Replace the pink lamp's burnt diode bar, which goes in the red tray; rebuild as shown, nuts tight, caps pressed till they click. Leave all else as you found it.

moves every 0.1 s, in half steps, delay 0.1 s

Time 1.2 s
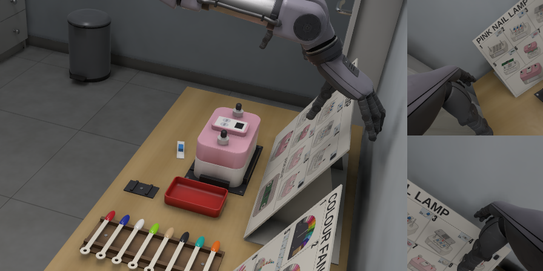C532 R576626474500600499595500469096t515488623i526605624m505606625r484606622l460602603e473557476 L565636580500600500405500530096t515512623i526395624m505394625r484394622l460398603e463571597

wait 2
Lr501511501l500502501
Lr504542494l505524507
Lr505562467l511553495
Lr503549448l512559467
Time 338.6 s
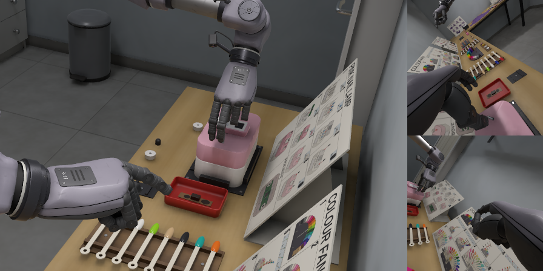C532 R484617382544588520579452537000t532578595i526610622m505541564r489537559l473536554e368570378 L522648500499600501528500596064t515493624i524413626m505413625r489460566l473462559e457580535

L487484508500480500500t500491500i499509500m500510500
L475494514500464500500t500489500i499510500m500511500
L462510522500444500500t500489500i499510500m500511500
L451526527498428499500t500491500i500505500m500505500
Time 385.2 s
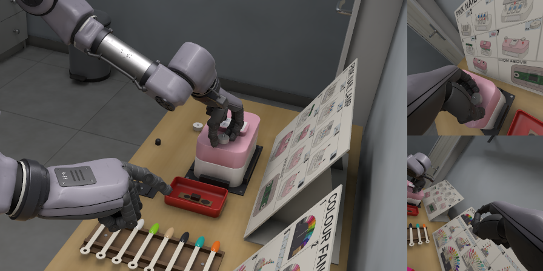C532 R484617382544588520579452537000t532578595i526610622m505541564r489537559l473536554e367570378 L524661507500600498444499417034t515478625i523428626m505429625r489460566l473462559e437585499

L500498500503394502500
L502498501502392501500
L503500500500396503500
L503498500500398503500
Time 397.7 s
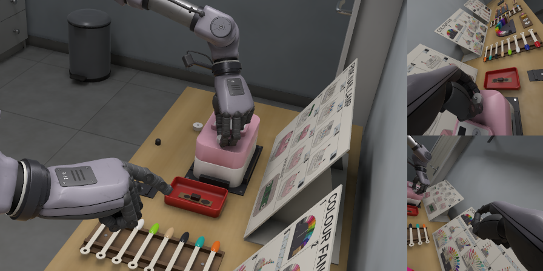C532 R484617382544588520579452537000t532578595i526610622m505541564r489537559l473536554e368570378 L525661507501600501487499599018t515469624i522435625m505437624r488458556l472461552e452579539

L499500502498608503500t504476491m500510496r500499500l500499499
L499500502500608503500
L499500502500608503500
L499500502500606503500
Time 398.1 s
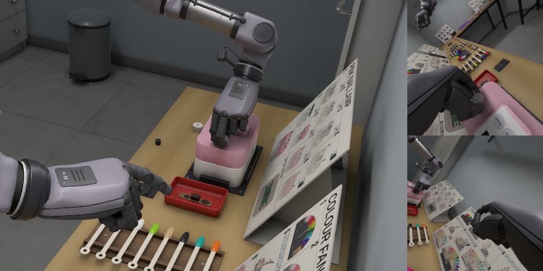C532 R484617382544588520579452537000t532578595i526610622m505541564r489537559l473536554e367570378 L525661507502600499563499578018t517469624i522435625m505438624r488457556l472460551e469581526

L499500502502600504500
L500500500503590502500
L499500502503568502500t498477491i499516495m500508497
L499498502503546502500
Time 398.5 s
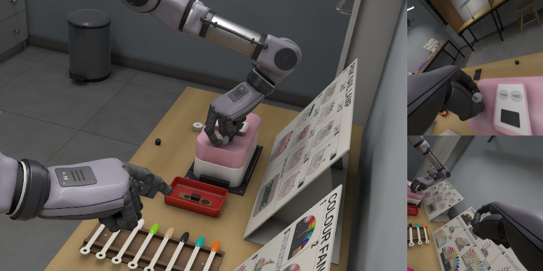C532 R484617382544588520579452537000t532578595i526610622m505541564r489537559l473536554e368570378 L525661507500600499598500520017t519469624i522435625m505439624r488457556l472460551e478581511

L499498502502522501500
hold
hold
Lt497479492i499514495
Lt498490497i500506498m500503498
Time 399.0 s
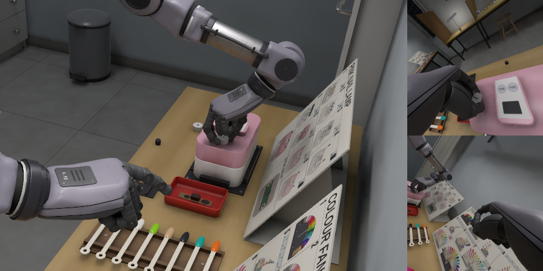C532 R484617382544588520579452537000t532578595i526610622m505541564r489537559l473536554e368570378 L525661507500600499599500515017t519469624i522435625m505438624r488457556l472460551e478581508

L499500502500498500500t501500500i500499500m500499500
L500500503500496500500t500501500
L499500502500488500500
L499500502500476500500t499500500i500499500m500499500
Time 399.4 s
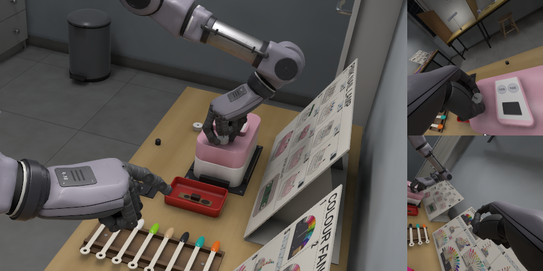C532 R484617382544588520579452537000t532578595i526610622m505541564r489537559l473536554e368570378 L525661507500600499598500518021t519471624i522433625m505437625r488457556l472460551e478581510

L499500502500458500500t500501500i500498500m500498500
L499500502500444500500t500505500i501495500m500493500r500501501l500501501
L499500502500438500500t498506500m500493500r500501505l500501504
L499500502500438500500t497505500i500498500r500503507l501502506
